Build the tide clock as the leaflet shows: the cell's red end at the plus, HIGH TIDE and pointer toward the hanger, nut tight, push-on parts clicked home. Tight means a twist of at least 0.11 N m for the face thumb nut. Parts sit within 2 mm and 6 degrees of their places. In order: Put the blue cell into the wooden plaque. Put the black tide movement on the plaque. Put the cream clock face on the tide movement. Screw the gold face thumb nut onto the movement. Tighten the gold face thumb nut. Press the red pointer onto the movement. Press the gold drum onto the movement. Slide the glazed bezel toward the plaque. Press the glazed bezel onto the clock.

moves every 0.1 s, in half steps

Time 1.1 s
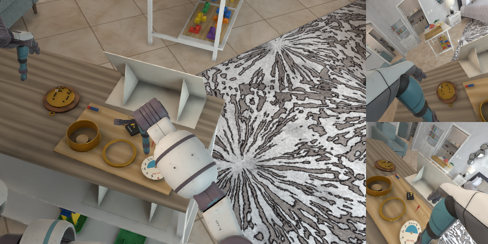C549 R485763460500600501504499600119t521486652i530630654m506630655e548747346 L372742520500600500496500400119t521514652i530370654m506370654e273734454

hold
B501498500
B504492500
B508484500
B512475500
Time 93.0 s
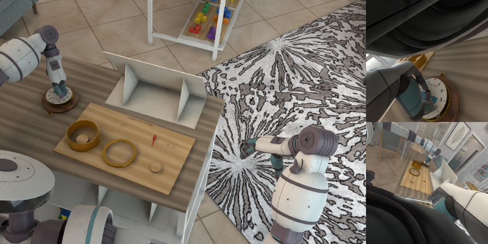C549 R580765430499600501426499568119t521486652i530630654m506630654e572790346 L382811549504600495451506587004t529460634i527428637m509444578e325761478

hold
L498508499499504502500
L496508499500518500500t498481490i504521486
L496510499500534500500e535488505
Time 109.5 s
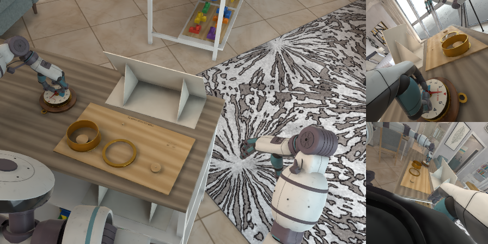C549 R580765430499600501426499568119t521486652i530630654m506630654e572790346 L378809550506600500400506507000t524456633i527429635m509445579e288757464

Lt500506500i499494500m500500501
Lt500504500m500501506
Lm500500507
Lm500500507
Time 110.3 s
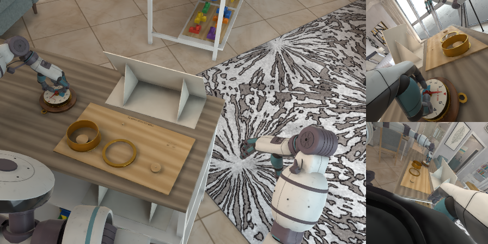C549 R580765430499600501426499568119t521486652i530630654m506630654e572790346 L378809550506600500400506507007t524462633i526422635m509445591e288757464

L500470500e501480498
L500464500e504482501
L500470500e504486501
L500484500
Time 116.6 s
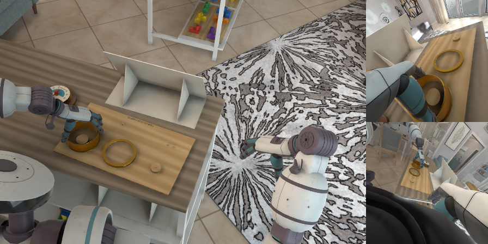C549 R580765430499600501426499568119t521486652i530630654m506630654e572790346 L416810494499600500411499454119t521517650i531369653m506373655e284732456

L501492503m500510501
L502482501
L502472501m501512501
L501466498
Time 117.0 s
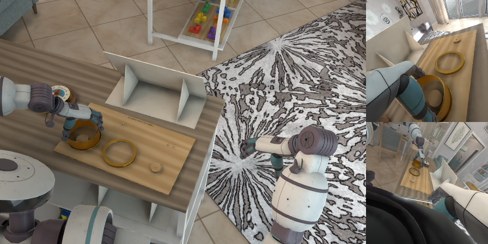C549 R580765431499600501426499568119t521486652i530630654m506630654e572790346 L416806494500600500411500454119t521516651i530368653m506373655e284731455

L500468500
L500478500
L500490500
hold
hold
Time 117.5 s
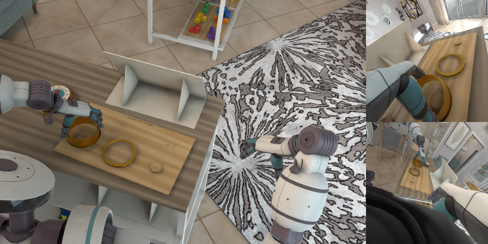C549 R580765431499600501426499568119t521486652i530630654m506630654e572790346 L416803494500600500411500455119t521516651i530368653m506373655e283730455

L494484510e496490494
L484468524
L469450546
L456444562
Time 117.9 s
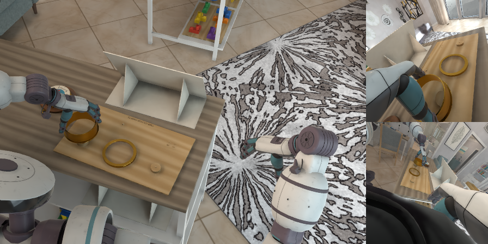C549 R580765430499600501426499568119t521486652i530630654m506630654e572790346 L413798498500600500411500455119t521516651i530368653m506373655e281729453

L442446585e478502485
L433456598
L427474606501500503500
L426490608e494524504
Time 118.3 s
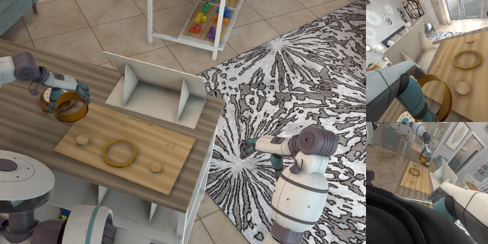C549 R580765430499600501426499568119t521486652i530630654m506630654e572790346 L400789517500600500411500455119t521516651i530368653m506373655e277732451

L430504605503500503500e498522506
L433512596e503524510
L446520580e506526513
L457526565e506520511
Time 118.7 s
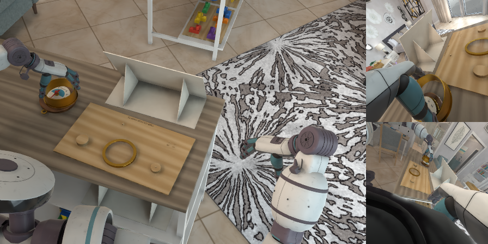C549 R580765431499600501426499568119t521486652i530630654m506630654e572790346 L386791536499600500411499455119t521516651i530368653m506373655e277737453

L464532552e504524510
L469538546501500503500e504528510
L474534539e503522508
L479530530e504514506
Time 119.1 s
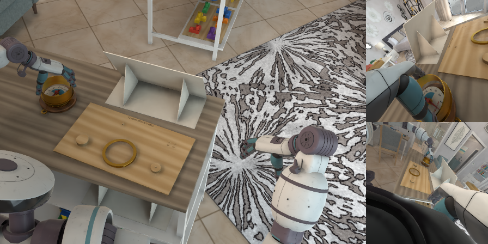C549 R580765431499600501426499568119t521486652i530630654m506630654e572790346 L380799546498600500411499455119t521516651i530368653m506373655e279742455

L489516517502498501500e501508503
L496506505
hold
hold
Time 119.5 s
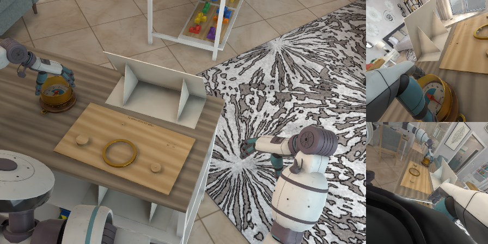C549 R580765431499600501426499568119t521486652i530630654m506630654e572790346 L378801548498600501411499454119t521516651i530368653m506373655e279744456

hold
L499506502
L499512502
L500518500
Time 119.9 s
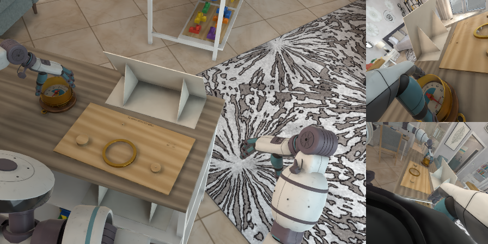C549 R580765430499600501426499568119t521486652i530630654m506630654e572790346 L378803548498600501411499454119t521516651i530368653m506373655e279744456

L500514500
L500510500
hold
hold
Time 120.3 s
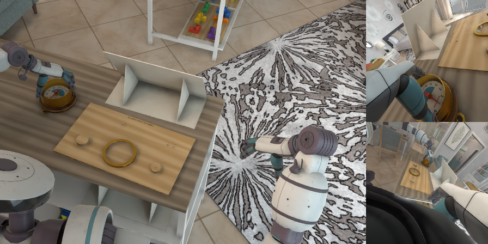C549 R580765431499600501426499568119t521486652i530630654m506630654e572790346 L378805548498600501411499454119t521516651i530368653m506373655e279746456

hold
L495500496504500495500
L493504495506500491500
L491506496
L496504499
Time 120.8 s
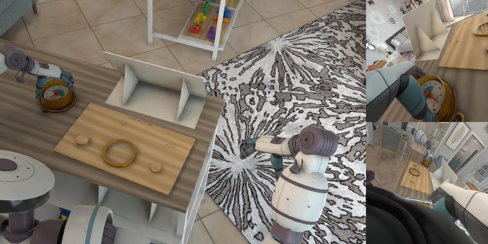C549 R580765430499600501426499568119t521486652i530630654m506630654e572790346 L377806548502600503411503454119t521516651i530368653m506373655e276748454

hold
L504500500
L504498500
L504498501
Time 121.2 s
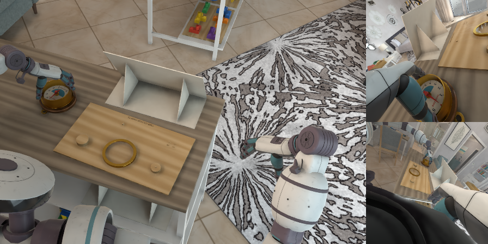C549 R580765431499600501426499568119t521486652i530630654m506630654e572790346 L378807548502600503411503454119t521516651i530368653m506373655e276748454

Lt501467506
L502500501
L502502501499500502500
L502504501498500506500
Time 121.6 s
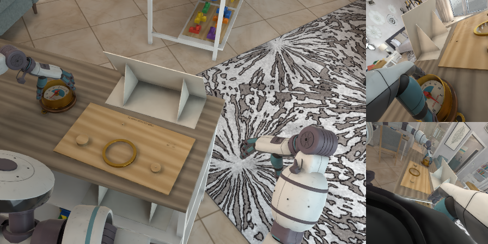C549 R580765431499600501426499568119t521486652i530630654m506630654e572790346 L378807548502600503411503454119t521517651i530368653m506373655e277748455

L502504501498500506500e510488506
L502504501498500506500e512488507
hold
hold
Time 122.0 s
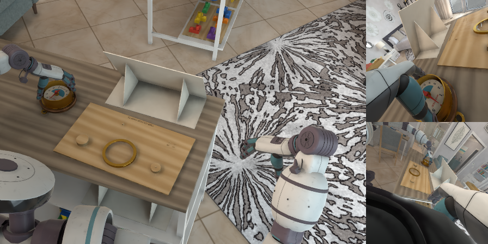C549 R580765431499600500426499568119t521486652i530630654m506630654e572790346 L378808549498600502411499454119t521517651i530368653m506373655e279746456

hold
hold
L500506500
L501512498
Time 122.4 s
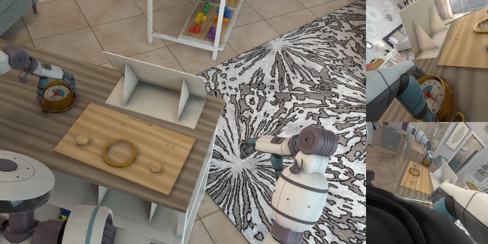C549 R580765430499600501426499568119t521486652i530630654m506630654e572790346 L378808549498600502411499454119t521517651i530368653m506373655e279746456

L501518498
L500526500
L500532500
L500536500t501465507i499523506m500510501
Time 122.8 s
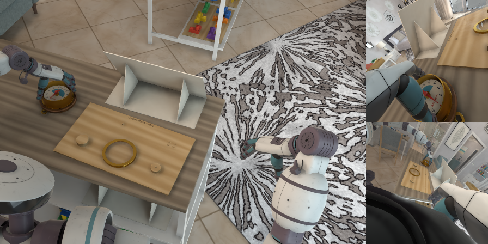C549 R580765430499600501426499568119t521486652i530630654m506630654e572790346 L378809548498600502411499454119t520517651i530368653m506373655e278747456

hold
hold
L497526501
L496518500
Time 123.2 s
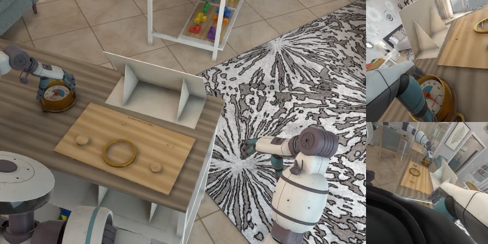C549 R580765430499600501426499568119t521486652i530630654m506630654e572790346 L379808548498600502411499454119t519519650i530367652m505374655e279747456

L496510499
L498502499e497496497
L498502499e497496497
L498502499e502494501
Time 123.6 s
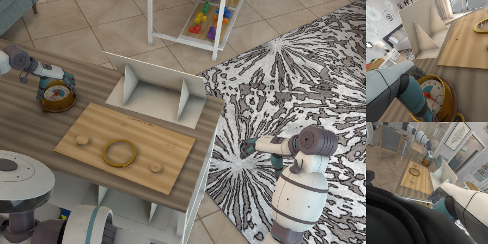C549 R580765431499600501426499568119t521486652i530630654m506630654e572790346 L378808549498600502411499454119t520519650i530367652m505374655e279747456

hold
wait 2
L498504499t500482505i499512504m500505500
Lt500501500i500501500m500501500
Li500499500m500499500
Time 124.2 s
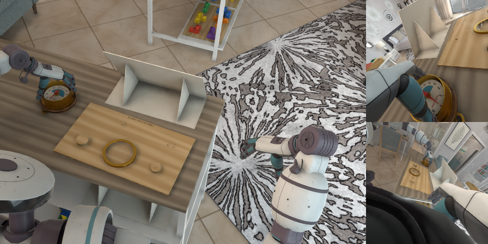C549 R580765430499600501426499568119t521486652i530630654m506630654e572790346 L378808549498600502411499454119t520519650i530367652m505373655e279746456

hold
Lt500501499i500499499m500499500
Lm500499500
Lt500506497i500496497m500495498
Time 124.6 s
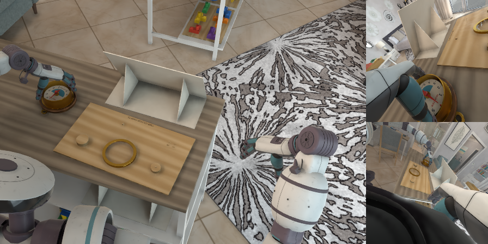C549 R580765430499600501426499568119t521486652i530630654m506630654e572790346 L378809548498600502411499454119t520520649i530365651m505371655e279746456

Lt501507496i500493495m500488494
Lt501504497i500494496m500489493
Lt501500499i500498499m501493496
hold
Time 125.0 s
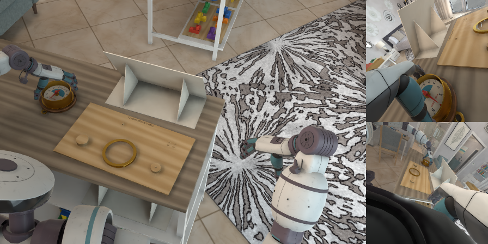C549 R580765430499600501426499568119t521486652i530630654m506630654e572790346 L378809548498600502411499454119t521525646i530359647m505360648e279746456

Lt500499500
Lt500499500
hold
L500498500
hold
L500496500
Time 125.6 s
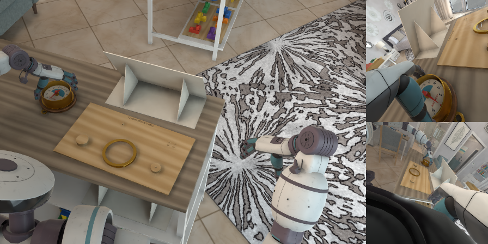C549 R580765430499600501426499568119t521486652i530630654m506630654e572790346 L378809548498600502411499454119t522524646i530360648m506359649e279746456

L500490500
L500478500
L500466500
L500462500
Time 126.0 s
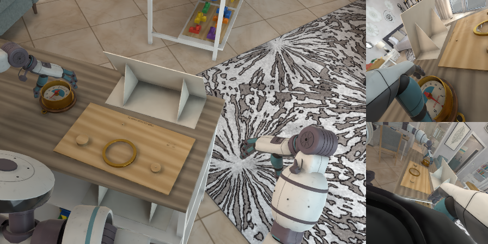C549 R580765430499600501426499568119t521486652i530630654m506630654e572790346 L378805548498600502411499454119t522524646i530360648m506359649e279745456

L500464500
L500474500
L500486500
hold
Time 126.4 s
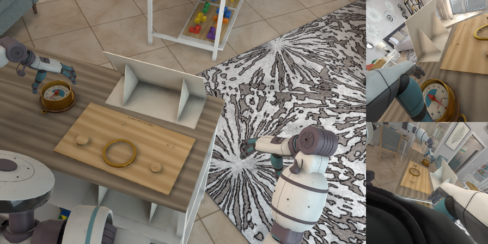C549 R580765430499600501426499568119t521486652i530630654m506630654e572790346 L378799548498600502411499454119t522524646i530360648m506359649e279743456

hold
L511494489500504500500t500499501i500501501m500501501e503488499
L525486476500508500500t500498500i500503501m500502500
L547474454500514500500t500499500i500501500m500501500
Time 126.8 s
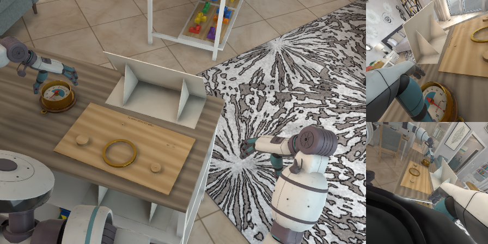C549 R580765431499600501426499568119t521486652i530630654m506630654e572790346 L381797545498600502409499458119t522522646i530362649m506361649e279742455

L563472439500518500500
L581476423499522497500t500501500e516488509
L589486413499526497500e518488509
L593494408499528497500e524490514
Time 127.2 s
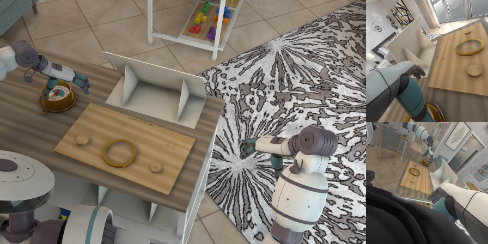C549 R580765430499600500426499568119t521486652i530630654m506630654e572790346 L398793530499600503404500473119t521523646i530361648m506361649e282739457

L595498409496528499500e529494518
L594500411496528499500e536498523
L595500409497528497500e542498525
L593504408497528497500
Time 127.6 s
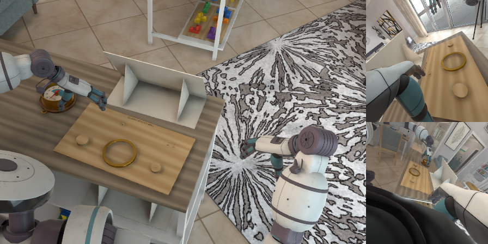C549 R580765430499600500426499568119t521486652i530630654m506630654e572790346 L417793511500600501400501492119t521523646i530361648m506361649e289738461

L595502409497528497500
L595502409499528497500e559498530
L592504410499526497500e562496529
L585510418498524499500e562504529
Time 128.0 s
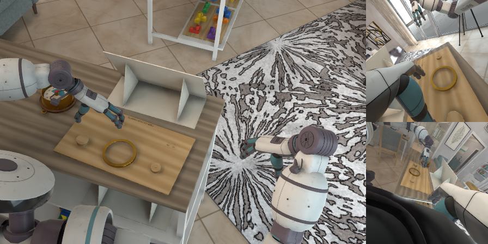C549 R580765430499600500426499568119t521486652i530630654m506630654e572790346 L436793493502600501401502511119t521523646i530361648m506361649e300737467

L575520427496522499500e558512528
L561532440496518499500e553514524
L550534451499516497500
L542540459499514497500
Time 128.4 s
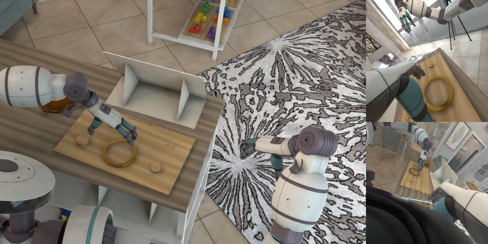C549 R580765430499600500426499568119t521486652i530630654m506630654e572790346 L447799482502600499402502522119t521523646i530361648m506361649e311740472

L538540464499512497500
L530542469500508500500
L522536477500506500500e522512509
L513520488e516502504
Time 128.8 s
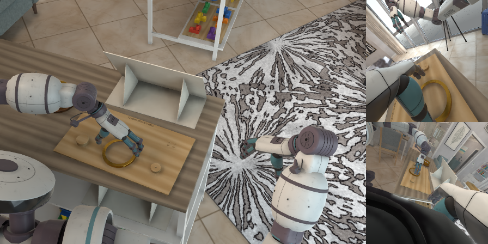C549 R580765430499600501426499568119t521486652i530630654m506630654e572790346 L454807476502600499404502529119t521523646i530361648m506361649e317744475

hold
hold
hold
hold
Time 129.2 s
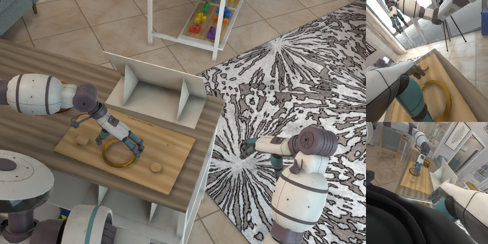C549 R580765430499600501426499568119t521486652i530630654m506630654e572790345 L454807476502600499404503529119t521523646i530361648m506361649e317744475

hold
L500514500
L497528501
L497536501
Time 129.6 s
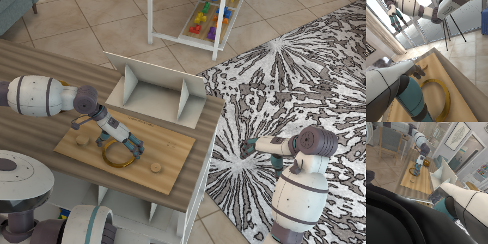C549 R580765430499600501426499568119t521486652i530630654m506630654e572790345 L454811476502600499404503529119t521523646i530361648m506361649e317745475

L499530502
L500520500
hold
hold
Lt500499501i500501501m500501501
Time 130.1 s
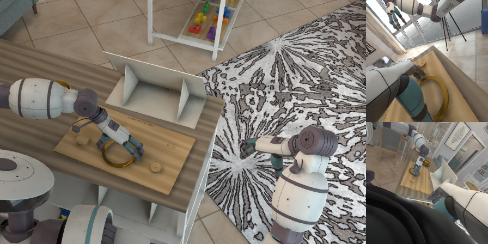C549 R580765430499600501426499568119t521486652i530630654m506630654e572790345 L454814476503600499404503529119t521523646i530361648m506361649e317748475

Lt500496503i500504503m500504503
Li500505503
Lt500495503i500506504m500505503
Lt500495503i500506503m500505503
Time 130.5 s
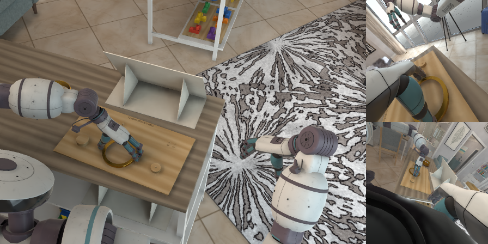C549 R580765430499600501426499568119t521486652i530630654m506630654e572790345 L454814476502600499404503529119t521519649i530365651m506365652e317748475

Lt500495503m500505503
Lt500497500m500500499
Lt500494501i500504501m500500499
hold
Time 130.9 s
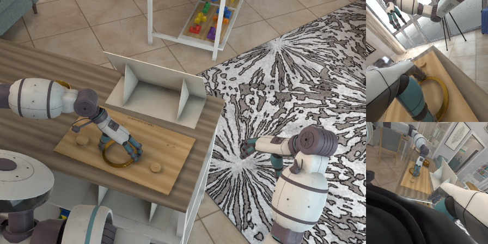C549 R580765430499600501426499568119t521486652i530630654m506630654e572790345 L454814476502600499404503529119t521518650i530368653m506367653e317748475

Lt500492502i500505502m500503501
hold
Lt500494502i499506502
Li499507502
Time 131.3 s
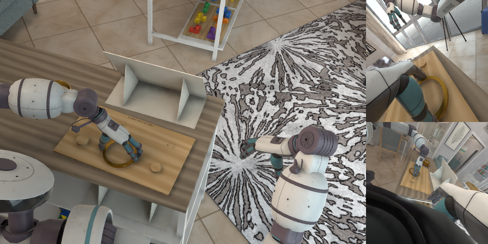C549 R580765430499600501426499568119t521486652i530630654m506630654e572790345 L454814476503600499404503529119t522516650i530368653m506366653e317748475

hold
L495500507
L488498519e494496498
L478498532
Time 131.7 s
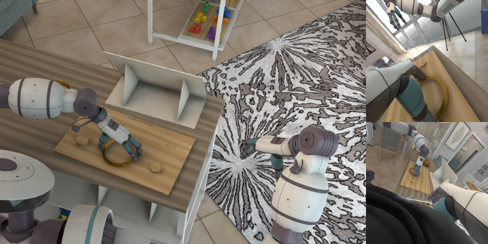C549 R580765430499600501426499568119t521486652i530630654m506630654e572790345 L453814476503600499404503529119t522517650i530369653m506367653e317748475

L471498545
L466500551
L465500555e476516495
L466500553e481508494
